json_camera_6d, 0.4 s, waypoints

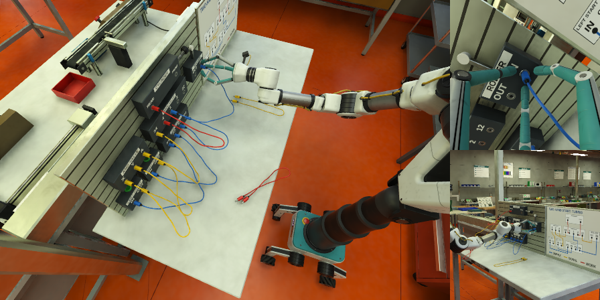R -91 -367 987, -93 -26 28, 11 53 84, 33, tips 0 -23 199, 20 12 199, -20 12 199. Base. Camera 899, 2 -49 -87
{"arm": {"position": [-0.091, -0.367, 0.987], "rotation": [0.364, -0.806, 0.466, 0.106, 0.533, 0.839], "gripper": 0.033, "thumb": [0.000, -0.023, 0.199], "index": [0.020, 0.012, 0.199], "middle": [-0.020, 0.012, 0.199]}, "base": [0.000, 0.000, 0.000]}

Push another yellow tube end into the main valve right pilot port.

{"arm": {"position": [-0.060, -0.363, 0.975], "rotation": [0.365, -0.807, 0.465, 0.119, 0.536, 0.836], "gripper": 0.036, "thumb": [0.000, -0.025, 0.199], "index": [0.021, 0.012, 0.199], "middle": [-0.020, 0.012, 0.200]}, "base": [0.000, 0.000, 0.000]}
